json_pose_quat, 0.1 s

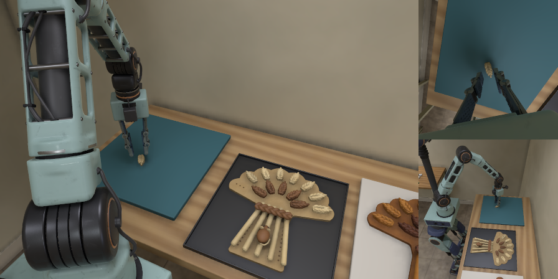R 441 226 73, 1 0 -100, 60 -80 0, 30. Base. Camera -148 -301 674, 72 35 -60, 43 -90 -1
{"arm": {"position": [0.441, 0.226, 0.073], "rotation": [0.001, -0.950, -0.314, -0.003], "gripper": 0.030}, "base": [0.000, 0.000, 0.000]}

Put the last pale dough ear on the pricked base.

{"arm": {"position": [0.443, 0.226, 0.066], "rotation": [0.002, -0.950, -0.313, -0.003]}}
